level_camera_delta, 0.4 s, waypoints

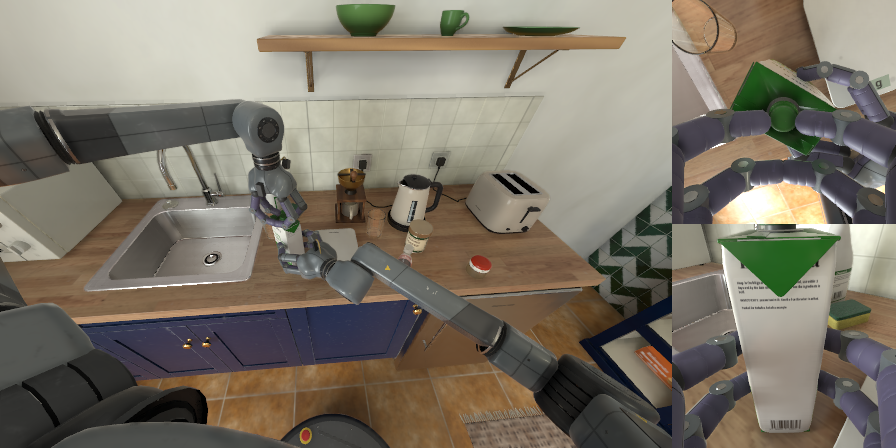R -136 527 482, -65 28 70, 73 0 68, 50, tips 22 -35 176, 22 35 175, -22 35 176, -22 -35 176. L -157 422 477, 0 100 1, 95 1 -31, 18, tips 23 17 156, 22 -20 157, -22 -6 155, -22 6 155. Camera 610, 0 67 74, 100 0 0

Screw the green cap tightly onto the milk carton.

R500501501500500500485t500511497i500484496m500483496r500517496 L488506509499573501485t499479486i502531479m500527480r500473479
